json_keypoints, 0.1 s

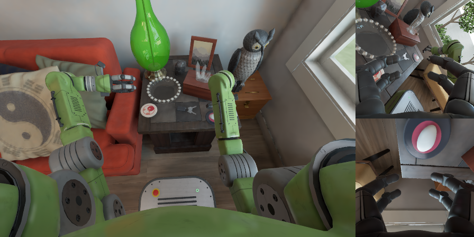R 479 -292 598, 4 -42 -91, 100 10 0, 58, tips 18 -37 138, 18 38 138, -18 37 138, -18 -37 138. L 551 167 750, 25 -91 -34, -50 -42 75, 54, tips 18 35 135, 18 -35 135, -18 -35 135, -18 35 135. Camera 100 -3 1205, 51 -3 -86, -5 -100 0
{"right": {"points": [473.9, -240.9, 706.9, 440.0, -295.5, 598.2, 518.0, -287.9, 598.3], "thumb": [18.4, -36.5, 137.9], "index": [18.4, 37.8, 138.5], "middle": [-18.4, 36.8, 137.7], "ring": [-18.4, -37.3, 138.2]}, "left": {"points": [520.6, 276.2, 790.8, 531.9, 151.8, 777.8, 569.2, 183.0, 722.1], "thumb": [18.4, 35.0, 135.2], "index": [18.4, -34.8, 134.5], "middle": [-18.4, -35.4, 134.9], "ring": [-18.4, 34.8, 135.0]}}

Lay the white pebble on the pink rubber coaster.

{"right": {"points": [450.4, -276.1, 732.3, 415.4, -330.9, 624.1, 493.8, -323.6, 623.6], "thumb": [18.4, -36.8, 138.2], "middle": [-18.4, 36.4, 138.1], "ring": [-18.4, -36.8, 138.1]}, "left": {"points": [520.6, 276.0, 791.0, 532.0, 151.7, 777.8, 569.2, 182.9, 722.2], "thumb": [18.4, 35.0, 135.0], "index": [18.4, -34.7, 134.8], "middle": [-18.4, -36.1, 135.1], "ring": [-18.4, 35.9, 134.9]}}
